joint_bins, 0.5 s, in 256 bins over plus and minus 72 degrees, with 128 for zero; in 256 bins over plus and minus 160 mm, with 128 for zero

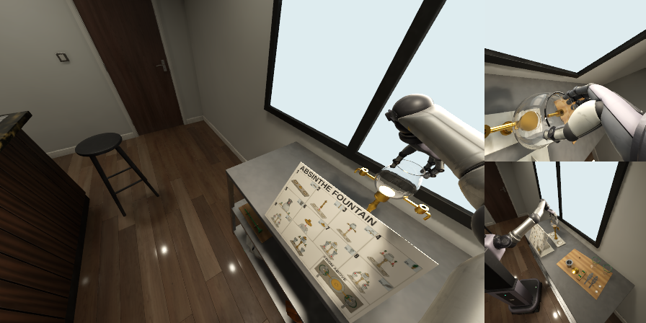R joints 130 52 47 56 78 105 -79, 491 -511 349, 0 0 -100, -37 -93 0, 64, tips 13 2 105, 18 79 105, 3 78 106, -10 74 102. Torso joints 826. Base. Head 0 41. Camera 136 -4 688, 76 0 -66, 0 -100 0

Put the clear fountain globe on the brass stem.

128 128 128 128 128 128 128 242 126 94 131 129 153 128 127 143 128 128 136 128 128 128 128 128 128 128
